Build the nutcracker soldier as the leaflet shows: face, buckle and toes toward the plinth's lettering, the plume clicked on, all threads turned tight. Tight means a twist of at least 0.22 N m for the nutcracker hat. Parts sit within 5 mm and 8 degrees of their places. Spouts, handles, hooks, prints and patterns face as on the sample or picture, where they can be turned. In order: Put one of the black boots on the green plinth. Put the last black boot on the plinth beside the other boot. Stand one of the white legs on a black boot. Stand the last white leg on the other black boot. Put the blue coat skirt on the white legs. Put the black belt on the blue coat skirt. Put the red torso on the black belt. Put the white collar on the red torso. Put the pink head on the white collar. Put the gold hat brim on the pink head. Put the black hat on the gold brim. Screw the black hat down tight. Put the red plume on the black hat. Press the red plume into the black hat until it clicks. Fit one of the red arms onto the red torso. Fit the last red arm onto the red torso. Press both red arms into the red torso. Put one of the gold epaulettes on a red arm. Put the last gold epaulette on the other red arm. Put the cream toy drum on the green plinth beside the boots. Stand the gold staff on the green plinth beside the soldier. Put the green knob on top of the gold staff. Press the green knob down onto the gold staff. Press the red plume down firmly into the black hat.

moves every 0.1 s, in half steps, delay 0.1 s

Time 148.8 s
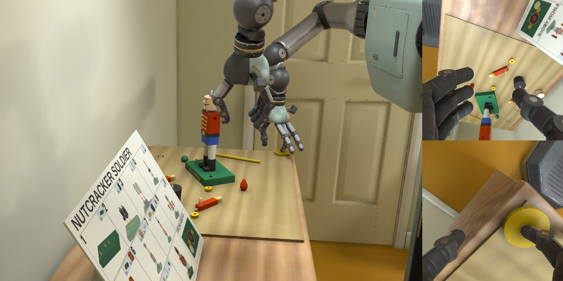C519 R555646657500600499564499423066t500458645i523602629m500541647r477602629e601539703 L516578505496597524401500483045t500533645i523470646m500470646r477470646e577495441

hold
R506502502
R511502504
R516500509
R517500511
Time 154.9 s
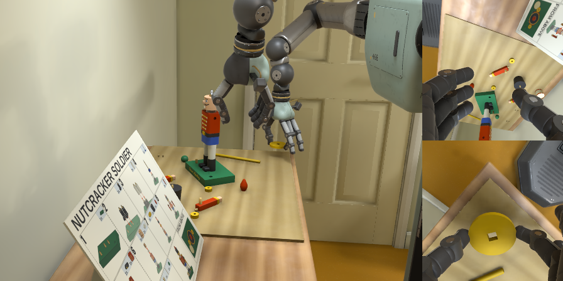C519 R556639644501600498567498426050t500465645i523578645m500533647r477580645e592538701 L516578505496597524401500483045t500533645i523470646m500470646r477470646e577495441

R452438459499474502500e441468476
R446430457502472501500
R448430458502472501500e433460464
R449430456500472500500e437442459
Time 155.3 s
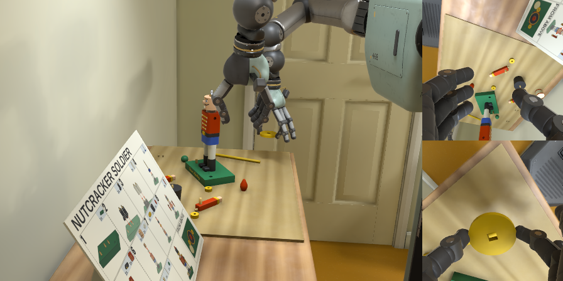C519 R546626636501600498580498440050t500465645i523578645m500533647r477580645e580532696 L516578505496597524401500483045t500533645i523470646m500470646r477470646e577495441

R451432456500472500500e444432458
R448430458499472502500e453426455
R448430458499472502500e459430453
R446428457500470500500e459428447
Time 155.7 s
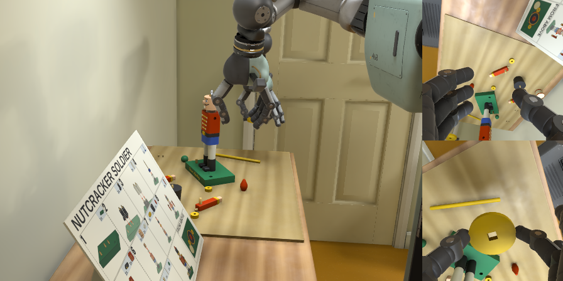C519 R532609625501600498592499460050t500465645i523578645m500533647r477580645e567514685 L516578505496597524401500483045t500533645i523470646m500470646r477470646e577495441

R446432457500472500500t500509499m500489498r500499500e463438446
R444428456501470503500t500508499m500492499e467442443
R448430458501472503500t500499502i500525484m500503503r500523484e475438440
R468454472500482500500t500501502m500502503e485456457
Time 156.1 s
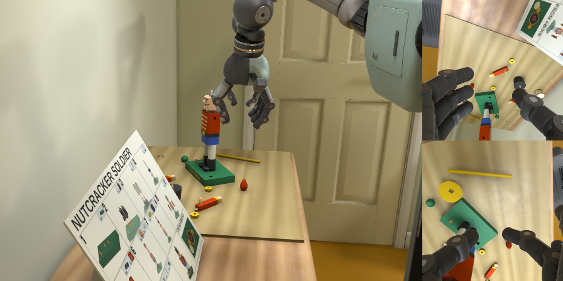C519 R522596617501600499598499479025t500475643i523578645m500518644r477579645e561504677 L516578505496597524401500483045t500533645i523470646m500470646r477470646e577495441

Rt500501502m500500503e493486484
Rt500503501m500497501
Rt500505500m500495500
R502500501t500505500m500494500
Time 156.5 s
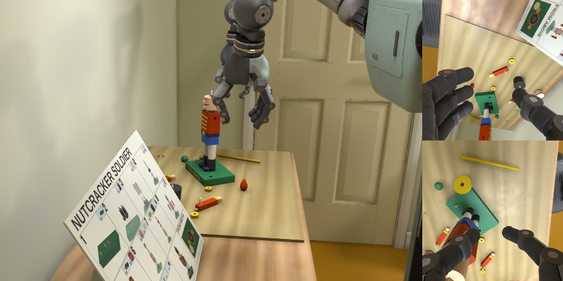C519 R517590613501600499599499487024t500476645i523602630m500518647r477601630e560498672 L516578505496597524401500483045t500533645i523470646m500470646r477470646e577495441

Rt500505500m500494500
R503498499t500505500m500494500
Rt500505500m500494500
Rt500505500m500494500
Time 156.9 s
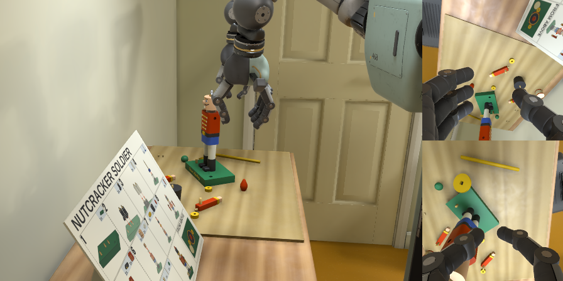C519 R517590613501600499599499487013t500482645i523602629m500512647r477602629e560498672 L516578505496597524401500483045t500533645i523470646m500470646r477470646e577495441

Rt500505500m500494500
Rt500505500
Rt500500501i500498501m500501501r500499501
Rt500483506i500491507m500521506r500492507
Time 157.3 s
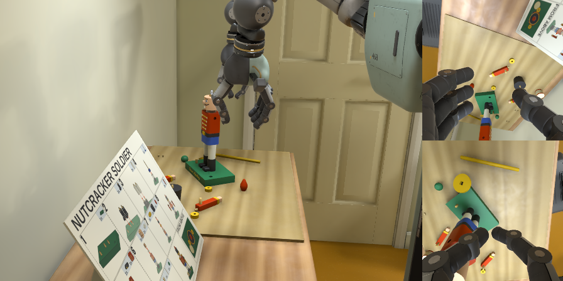C519 R517590613501600499599499486000t500487645i523602629m500505647r477602629e560498672 L516578505496597524401500483045t500533645i523470646m500470646r477470646e577495441

Rt500461506i500481513m500538506r500485511
Rt500444501i500478514m500558500r500476515
Rt500454498i500481511m500549496r500480512
Rt500466494i500487507m500533494r500485508
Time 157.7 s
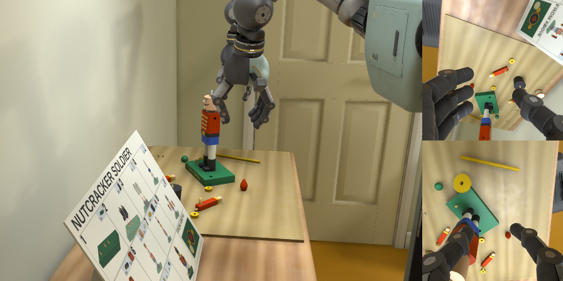C519 R517590613501600499599499486061t500459652i523587640m500538654r477589639e560498672 L516578505496597524401500483045t500533645i523470646m500470646r477470646e577495441

Rt500482494m500518495
Rt500490496
hold
R500502500i500499500r500499500
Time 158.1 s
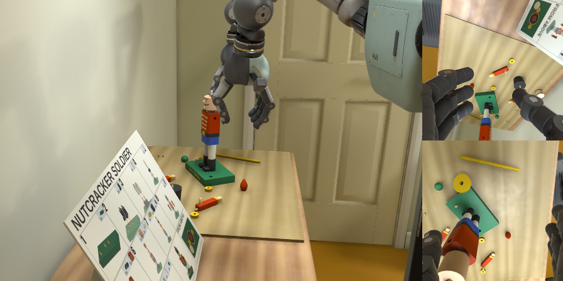C519 R517590613501600499599499486126t500427647i523575647m500572648r477575646e560498672 L516578505496597524401500483045t500533645i523470646m500470646r477470646e577495441

R499510504498498499500i500499500m500500499r500499500
R492524510493494497500t500503500i500496500m500496500r500496500
R483538515489490496500t500507500i500493500m500493500r500493500
R475556520484488496500t500510500i500490500m500491500r500490500
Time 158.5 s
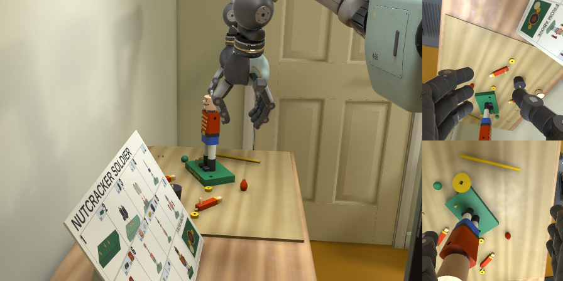C519 R516593614502600496599498489126t500425645i523573647m500573647r477573647e559500673 L516578505496597524401500483045t500533645i523470646m500470646r477470646e577495441

R468572526481486494500t500510499i500490499m500490499r500489499
R465580529479484494500t500509499i500490499m500490499r500489499e487566516
R464584531476482495500t500507499i500490499m500490499r500489499e485570511
R462586530475482497500t500506499i500489500m500489500r500489500e481574503
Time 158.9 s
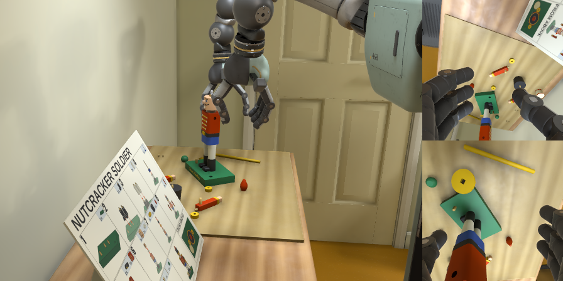C519 R509608619508598484600492500106t500437645i523560647m500560647r477560646e558511677 L516578505496597524401500483045t500533645i523470646m500470646r477470646e577495441

R462586530475482497500t500506499i500489500m500489500r500489500e478568495
R465584529475482497500t500507500i500488501m500488501r500488501
R468574526477484497500t500508500i500495500m500495500r500494500
R475558520483488500500t500509500i500495500m500495500r500494500
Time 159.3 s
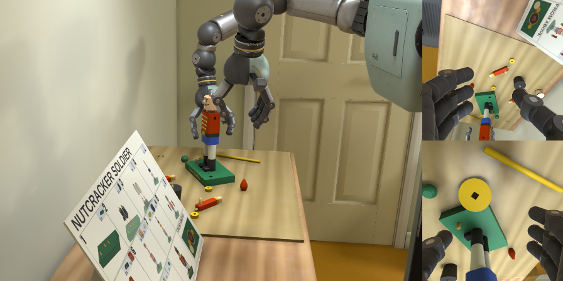C519 R500629626516592465598489517085t500444645i523546647m500546647r477546646e552528674 L516578505496597524401500483045t500533645i523470646m500470646r477470646e577495441

R481544514487492501500t500510500i500496500m500496500
R488526508491494501500t500510500i500496500m500496500
R496514505t500501500r500497500
R499506502i500499500r500499500
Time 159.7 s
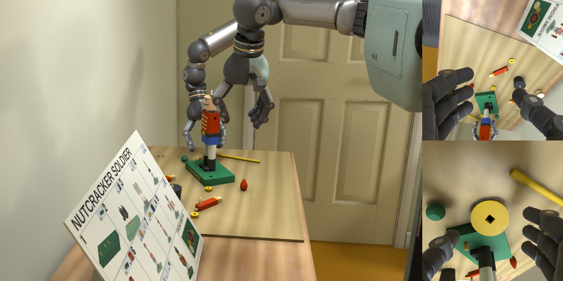C519 R497637629519589459597490524072t500453645i523543647m500543647r477542646e549533671 L516578505496597524401500483045t500533645i523470646m500470646r477470646e577495441

Rt500501500i500499500
R503498499500500500500t500501500
Rt500505500i500498500m500498500r500498500
Rt500501500i500499500m500499500r500500501
R503504497t500504500i500498500m500498500r500499500
R505512493499502502500t500502500r500498500
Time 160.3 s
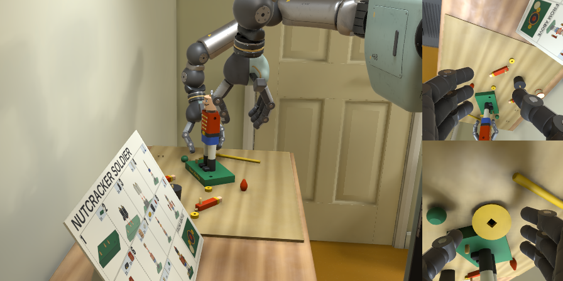C519 R496638629520589458597490524068t500455645i523541647m500541647r477540646e548533671 L516578505496597524401500483045t500533645i523470646m500470646r477470646e577495441

R506518490t500506500i500497500m500497500r500496500
R507520488498502499500t500503500i500499500m500499500r500499500
R507520488t500503500i500498500m500498500r500499500
R506516491t500501500i500499500m500499500
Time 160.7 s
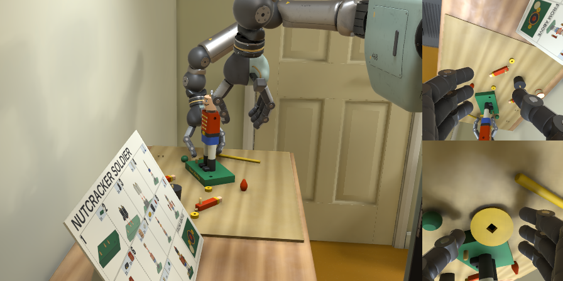C519 R497642627519588457597490523063t500459645i523539647m500539647r477538647e548536671 L516578505496597524401500483045t500533645i523470646m500470646r477470646e577495441

R505510493t500503500i500496500m500496500r500496500
R503504497t500505500i500495500m500495500r500495500
R503500499i500495500m500495500r500495500
Rt500505500i500495500m500495500r500495500
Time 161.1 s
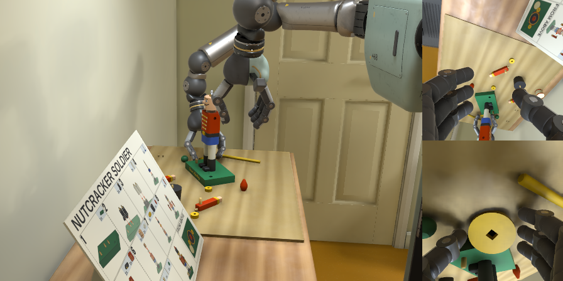C519 R498645626519588457597490523056t500461645i523537647m500535647r477535647e548538670 L516578505496597524401500483045t500533645i523470646m500470646r477470646e577495441

Rt500505500i500495500m500495500r500495500
Rt500500499i500495500m500500499r500495500
Rt500499500r500495500
Rr500495500
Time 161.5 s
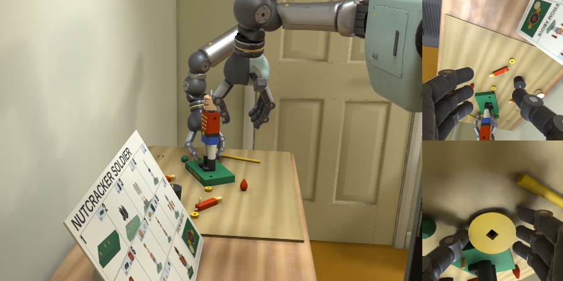C519 R498645626519588457597490523053t500463645i523537647m500534647r477530647e548538670 L516578505496597524401500483045t500533645i523470646m500470646r477470646e577495441

Rr500495500
Ri500495500m500500501r500495500
Ri500499500r500495500
Rr500495500
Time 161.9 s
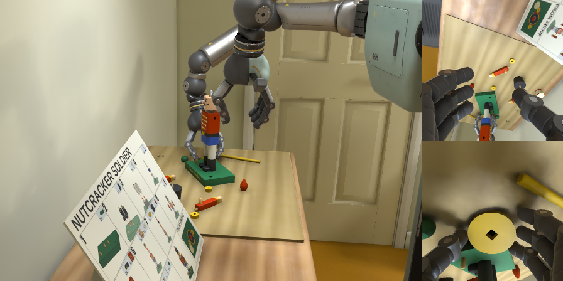C519 R498645626519588457597490523055t500462645i523537647m500535646r477525647e548538670 L516578505496597524401500483045t500533645i523470646m500470646r477470646e577495441

Rt500504500i500498500m500498500r500499500
Rt500508499i500495499m500496499r500498499
Rt500512498i500492499m500494499r500496498
Rt500511498m500494499
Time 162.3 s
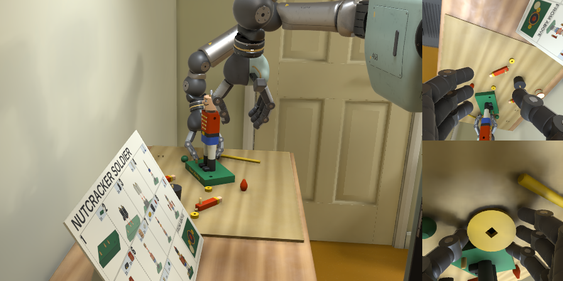C519 R498645626519588457597490523053t500464645i523537647m500534647r477522647e548538670 L516578505496597524401500483045t500533645i523470646m500470646r477470646e577495441

Rt500511498i500492500m500492499r500495499
Rm500490498
Rt500509498i500493499m500488498r500496500
Ri500492499
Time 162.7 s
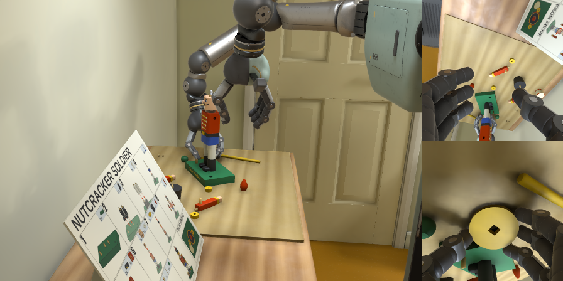C519 R498645626519588457597490523049t500468644i523534647m500535647r477518645e548538670 L516578505496597524401500483045t500533645i523470646m500470646r477470646e577495441

R501496498
R501492498i500493499
R501486498
R502484501
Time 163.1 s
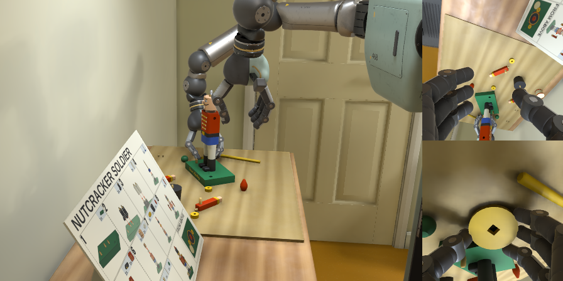C519 R498644626519588457597490523048t500468645i523532646m500534647r477518646e548537670 L516578505496597524401500483045t500533645i523470646m500470646r477470646e577495441

R504488501
hold
R503496499
hold
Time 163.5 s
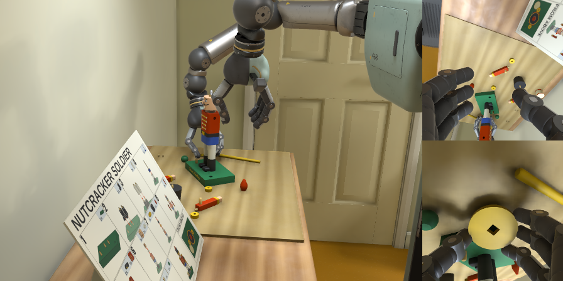C519 R497642626519588457597490523048t500468645i523532646m500534647r477516646e549536671 L516578505496597524401500483045t500533645i523470646m500470646r477470646e577495441

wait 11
R503496499
R503490499
R503480499
R503460499503496503500i500495499
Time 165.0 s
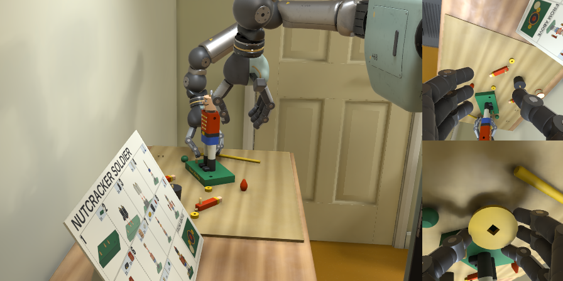C519 R498641626519588457597490523048t500468645i523532646m500534647r477516646e549536671 L516578505496597524401500483045t500533645i523470646m500470646r477470646e577495441

R503444499504490506500
R503428499504482510500
R504422500507478514500
R503418497509476515500
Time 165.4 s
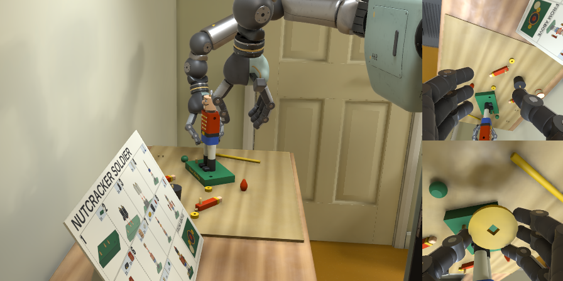C519 R497628626517591462595496532048t500468645i523532646m500534647r477516646e551529673 L516578505496597524401500483045t500533645i523470646m500470646r477470646e577495441

R503420497509474515500e504458495
R503420497510472513500e504464495
R503418499510470513500r500497498
R502418494510470513500
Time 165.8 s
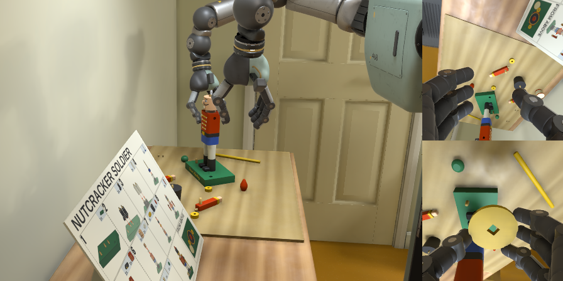C519 R498611626514595471586502550048t500468645i523532646m500534647r477516646e554519675 L516578505496597524401500483045t500533645i523470646m500470646r477470646e577495441

R504416491510470513500
R507420483511470511500e497442471
R506422474511470509500i500495500r500499500e495440464
R507430462511470509500e491446458
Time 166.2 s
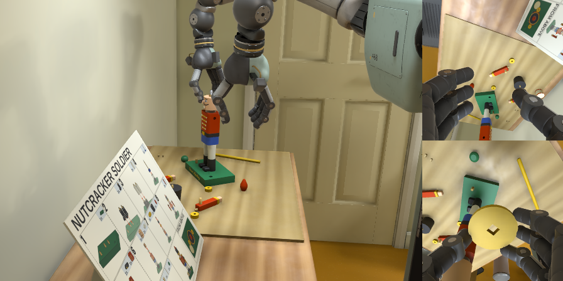C519 R498593623510598481572505569048t500468644i523532646m500533647r477515644e555507672 L516578505496597524401500483045t500533645i523470646m500470646r477470646e577495441

R509440450511470509500
R509448441512470507500
R511456435512470507500e482454437
R511468431510470506500e483458435
